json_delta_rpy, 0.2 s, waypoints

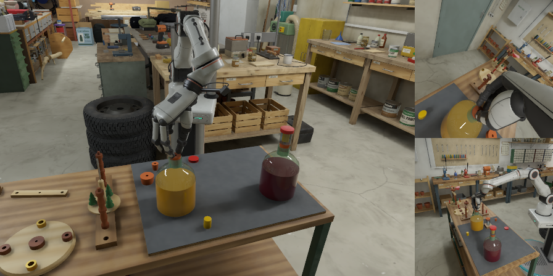R 788 101 241, 0 0 -100, 64 -77 0, 10, tips 22 51 177, 34 83 179, 9 82 179, -14 57 94, -30 55 85. Base. Camera 1564 261 690, -89 -6 -46, -9 100 3

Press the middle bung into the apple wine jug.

{"arm": {"position": {"x": -9.6, "y": -1.1, "z": 19.5}, "rotation": {"roll": -0.2, "pitch": 0.0, "yaw": 0.0}, "grip": 0.31, "thumb": {"thumb_x": 0.0, "thumb_y": -22.0, "thumb_z": 0.0}, "index": {"index_x": 0.0, "index_y": 14.0, "index_z": 0.0}, "middle": {"middle_x": 0.0, "middle_y": 16.0, "middle_z": 0.0}, "ring": {"ring_x": 0.2, "ring_y": -0.2, "ring_z": -0.1}, "little": {"little_x": 0.3, "little_y": 0.0, "little_z": 0.1}}, "base": {"forward": -0.6, "left": 0.0, "turn_left": 0.0}}
